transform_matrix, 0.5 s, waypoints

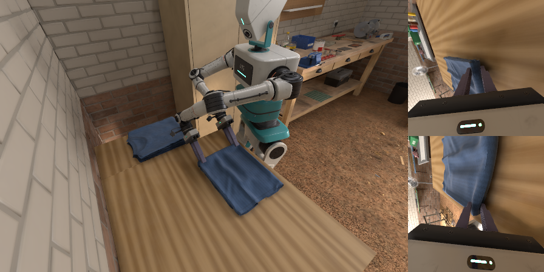R 213 117 34, -21 71 -67, 19 -64 -74, 27. L 425 183 35, -21 71 -67, 20 -64 -74, 28. Base. Camera 560 837 743, -18 -76 -63, -96 26 -5
right matrix: 0.958 0.194 -0.211 0.213 0.287 -0.643 0.710 0.117 0.002 -0.741 -0.672 0.034; gripper: 0.027
left matrix: 0.957 0.197 -0.211 0.425 0.289 -0.640 0.712 0.183 0.005 -0.743 -0.670 0.035; gripper: 0.028
base: 0.000 0.000 0.000

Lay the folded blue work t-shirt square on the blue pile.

right matrix: 0.958 0.194 -0.211 0.213 0.287 -0.643 0.710 0.116 0.002 -0.741 -0.672 0.033; gripper: 0.017
left matrix: 0.957 0.197 -0.211 0.425 0.289 -0.640 0.713 0.182 0.006 -0.743 -0.669 0.034; gripper: 0.015
